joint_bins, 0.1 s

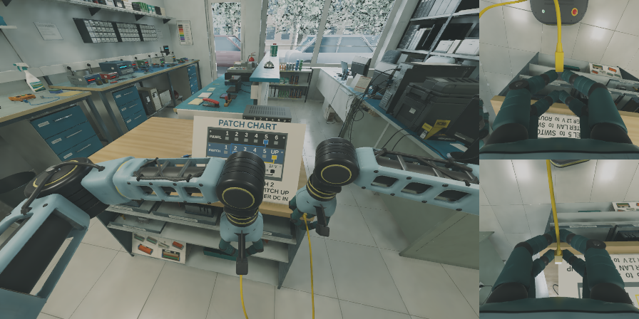R joints 104 54 -95 125 94 -89 -9, 402 -170 951, 10 -2 -99, 18 98 0, 0, tips 19 -4 129, 19 5 130, -19 10 130, -19 -13 131. L joints 90 20 -79 119 92 -100 10, 329 2 960, 5 0 -100, -1 100 0, 1, tips 19 9 130, 19 -8 130, -19 -5 130, -19 5 130. Torso joints 637. Base. Camera 140 2 1352, 80 2 -60, 2 -100 0

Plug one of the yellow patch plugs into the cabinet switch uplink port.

128 128 128 128 128 128 128 0 128 128 128 128 128 128 128 128 128 128 128 128 128 128 128 128 128 128 128 0 128 128 128 128 128 128 128 128 128 128 128 128 128 128 127 129
